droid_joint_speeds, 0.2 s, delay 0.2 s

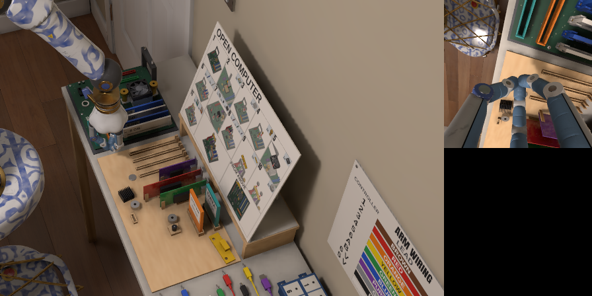R joints -35 24 -36 129 24 35 -5, 402 25 78, -2 0 -100, 97 -23 -2, 0, tips 0 -7 148, 9 3 148, -3 5 147. Torso joints 522. Base. Camera 121 -1083 1516, 29 55 -78, 91 -40 6

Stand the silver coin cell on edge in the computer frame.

[0.01, 0.01, 0.00, -0.01, 0.01, 0.00, -0.01, 1.00, 0.000, -0.006, -0.003, 0.000, 0.000, 0.000, 0.003, 0.005, -0.002, 0.000, 0.000, 0.000, 0.00]
